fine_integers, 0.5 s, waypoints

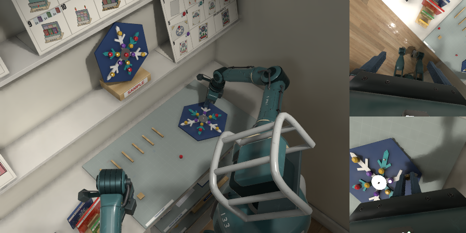R 310 -676 43, 27 1 -96, 4 -100 0, 14. L 401 115 388, 0 0 -100, 0 -100 0, 110. Base. Camera 139 481 1354, 18 -61 -77, -96 -27 -1
31013,-67647,4314,-31058,-623,-4251,1446,40082,11495,38826,31413,24,10,11000,0,0,0

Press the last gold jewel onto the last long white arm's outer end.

31003,-67653,3524,-31064,-626,-4244,0,40084,11495,38826,31414,26,9,11000,0,-4,2
